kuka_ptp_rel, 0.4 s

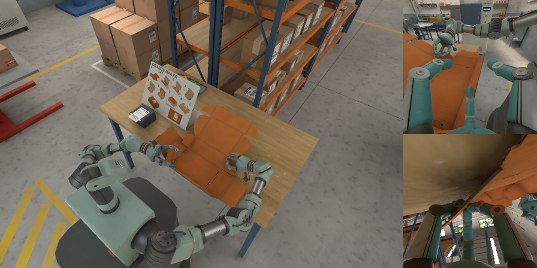R joints 61 26 -42 51 -103 99 31, 633 -116 848, 2 88 -48, -65 38 66, 4, tips 0 -19 149, 6 -1 140, -5 -3 139. L joints 22 49 -27 134 -99 45 -100, 397 67 937, 28 -95 -15, -81 -32 49, 73, tips 0 45 147, 39 -22 146, -39 -22 147. Torso joints 266. Base. Camera -48 -450 1952, 51 39 -76, 62 -78 1

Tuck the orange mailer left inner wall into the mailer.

R: GRIP(0.0)
R: SET_thumb({thumb_x 0.0, thumb_y 9.3, thumb_z -8.4})
L: PTP_REL {A1 -0.36, A2 0.62, A3 0.64, A4 0.23, A5 0.90, A6 -0.04, A7 -0.40}
L: GRIP(73.7)
